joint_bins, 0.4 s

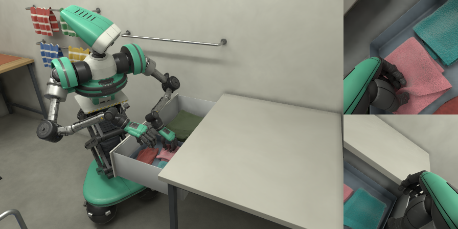R joints 49 32 -47 113 38 -59 25, 538 7 237, 15 27 -95, 80 54 27, 60, tips 15 10 125, 21 84 126, 4 84 125, -12 85 121, -28 86 109. L joints 26 49 -57 118 1 -84 92, 418 202 31, -1 0 -100, -86 -51 1, 15, tips 15 -32 124, 21 -61 125, 4 -61 125, -12 -62 122, -28 -65 109. Torso joints 181. Base. Camera 1454 -457 976, -72 48 -50, 57 82 -4

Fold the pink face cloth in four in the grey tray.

128 128 128 128 128 128 128 159 128 128 128 128 128 128 128 128 128 128 128 128 128 128 128 131 127 131 121 132 132 123 46 128 128 128 128 126 129 128 127 129 128 126 128 128 128 128 128 128 128 128
